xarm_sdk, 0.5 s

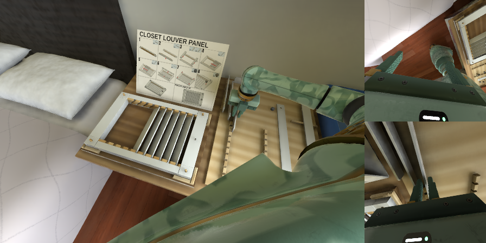R 373 -449 832, 0 0 -100, -72 -69 0, 15. L 392 413 1248, 0 0 -100, 0 -100 0, 110. Base. Head -28 56. Camera 118 -33 1394, 49 -26 -83, -47 -88 0
right.set_servo_cartesian([372.6, -448.7, 831.6, 179.9, -0.3, -46.0])
right.set_gripper_position(114)
left.set_servo_cartesian([391.8, 412.8, 1247.8, -179.9, 0.1, 0.0])
left.set_gripper_position(850)
base.move(0.0, 0.0, 0.0)
head.move(-27.9, 56.1)

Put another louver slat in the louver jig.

right.set_servo_cartesian([372.1, -448.3, 839.3, 179.9, -0.3, -46.0])
right.set_gripper_position(0)
left.set_servo_cartesian([392.0, 412.9, 1247.6, -179.9, 0.1, 0.0])
base.move(0.2, 0.0, 0.0)
